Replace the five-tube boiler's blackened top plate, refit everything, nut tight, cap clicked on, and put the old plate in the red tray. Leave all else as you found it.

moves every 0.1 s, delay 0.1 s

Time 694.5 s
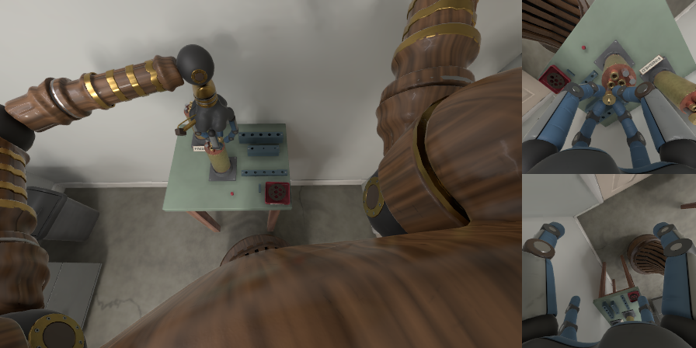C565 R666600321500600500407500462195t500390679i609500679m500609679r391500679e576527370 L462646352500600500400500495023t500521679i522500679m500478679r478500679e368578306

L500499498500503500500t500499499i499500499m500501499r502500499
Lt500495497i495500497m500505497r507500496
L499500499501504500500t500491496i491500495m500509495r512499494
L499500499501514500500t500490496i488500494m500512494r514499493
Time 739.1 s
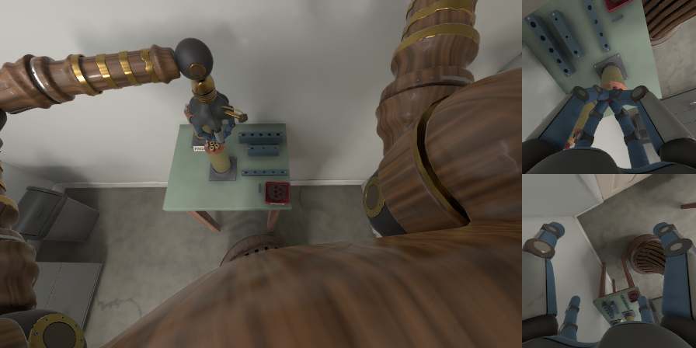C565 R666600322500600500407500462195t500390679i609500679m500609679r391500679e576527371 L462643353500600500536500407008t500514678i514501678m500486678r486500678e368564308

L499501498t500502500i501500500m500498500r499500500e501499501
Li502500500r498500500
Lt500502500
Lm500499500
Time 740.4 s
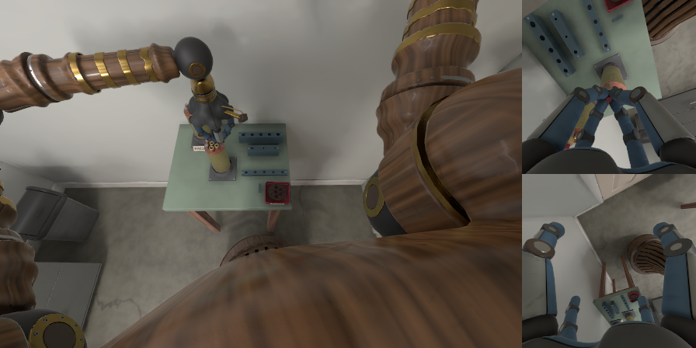C565 R666600321500600500407500462195t500390679i609500679m500609679r391500679e576527370 L462643352500600500536500407009t500514679i515500679m500486679r486500679e368563308

Li481500488m500519488r519500488
Li482500489m500518489r518500489
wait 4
L500498499
L500497499
hold
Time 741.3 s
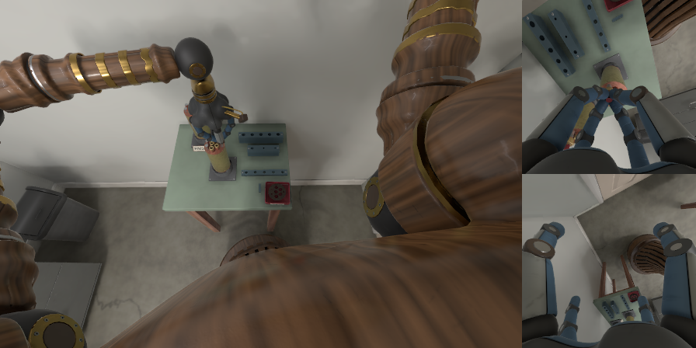C565 R666600321500600500407500462195t500390679i609500679m500609679r391500679e576527370 L462642352500600500536500407008t500514679i514500679m500486679r486500679e368563308

hold
Lt500494497i491500495m500509495r509500495
L499498499t500499500i499500500m500501500r501500500
Lt500501500i501500500m500499500r499500500
L500499498t500501500i502500500m500498500r499500500
Lt500502499i502500499m500498499r498500499
Lt500502499i502500499m500497499r498500499
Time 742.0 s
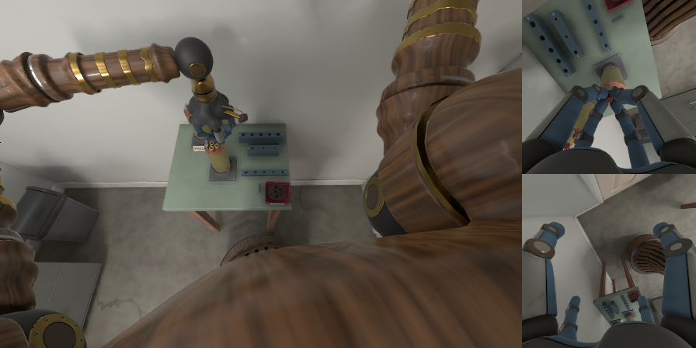C565 R666600321500600500407500462195t500390679i609500679m500609679r391500679e576527370 L462642352500600500536500407013t500516679i516501679m500484679r484500680e368563308

Lt500508500i508500500m500492500r491500499
Lt500510500i510500500m500490500r489500500
Lr491500500
hold
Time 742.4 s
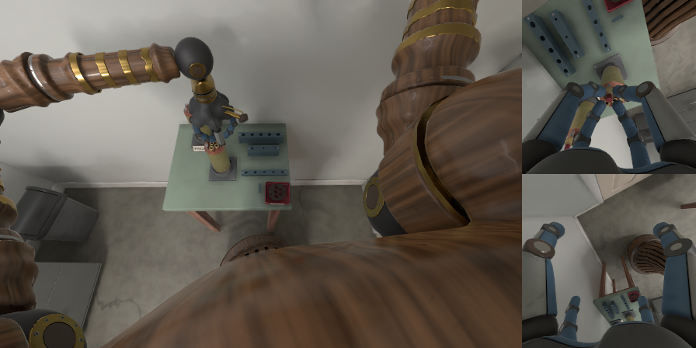C565 R666600321500600500407500462195t500390679i609500679m500609679r391500679e576527370 L462642352500600500536500407032t500526679i525501678m500475678r474500679e368563308

Lm500497500
Lt500506500i507499500m500493500r493500500
Lt500512500i512499500m500488500r488500500
L499499499t500516500i517500500m500484500r484500500
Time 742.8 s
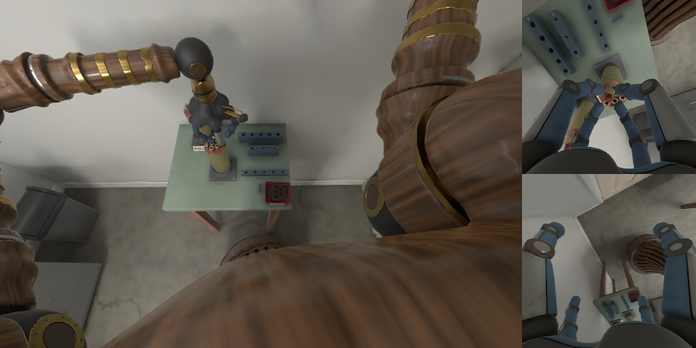C565 R666600321500600500407500462195t500390679i609500679m500609679r391500679e576527370 L462642352500600500536500407044t500532679i531500678m500469678r469500679e368563308

Lt500518500i519500500m500482500r482500500
Lt500517500i519500500m500481500r482500500
hold
hold
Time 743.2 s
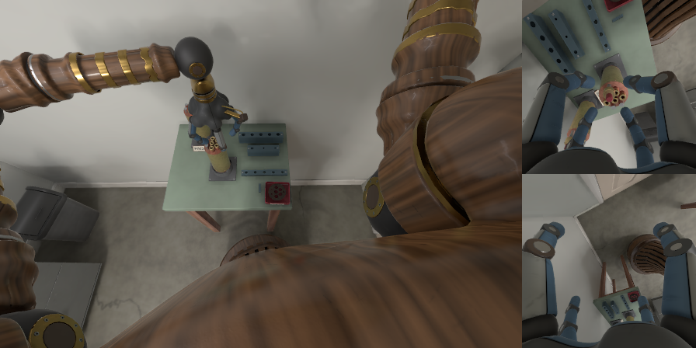C565 R666600321500600500407500462195t500390679i609500679m500609679r391500679e576527370 L462642352500600500536500407087t500554679i554500678m500447678r447500679e368563308

hold
hold
hold
L499495498
L499490498
